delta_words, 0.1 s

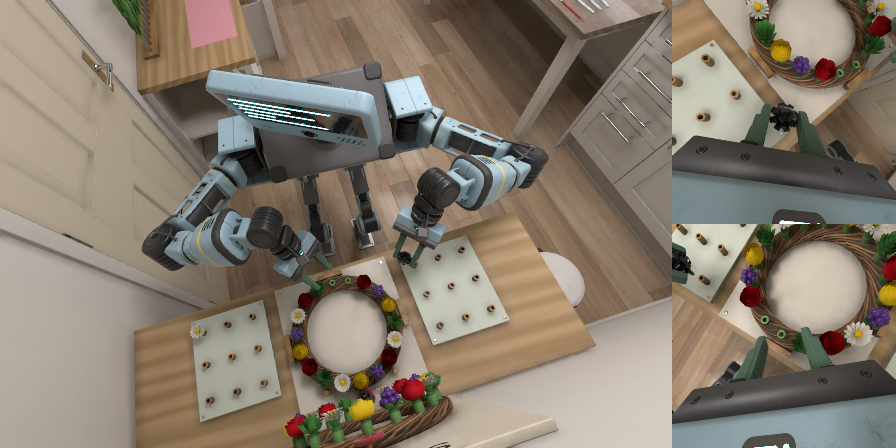R -115 799 229, 47 83 -29, -52 0 -86, 48. L 101 807 275, -31 82 -48, -84 0 55, 36. Base. Camera 910, -9 90 42, 100 10 0

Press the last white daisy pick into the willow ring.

R left 66 down 1 near 14 tipaway 1 ccw 3 tipleft 2 L left 38 up 3 near 6 close 35 B500500500
